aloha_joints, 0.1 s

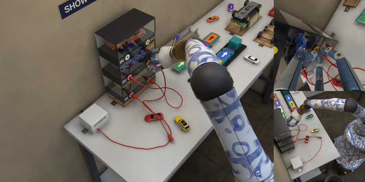R joints -8 39 -40 91 85 43 90, 712 -132 163, 72 15 -68, -67 -14 -73, 3, tips 0 -4 143, 11 5 147, -11 7 146. Torso joints 465. Base. Camera -7 395 955, 58 -35 -73, -57 -82 -6
[-0.136, 0.688, -0.697, 1.588, 1.492, 0.749, 1.570, 0.02, 0.000, -0.004, 0.143, 0.011, 0.005, 0.147, -0.011, 0.007, 0.146, 0.465, 0.000, 0.000, 0.000]

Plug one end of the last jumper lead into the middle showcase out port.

[-0.135, 0.701, -0.692, 1.571, 1.498, 0.746, 1.575, 0.06, 0.000, -0.005, 0.144, -0.017, -0.001, 0.129, 0.016, -0.002, 0.128, 0.465, 0.000, 0.000, 0.000]
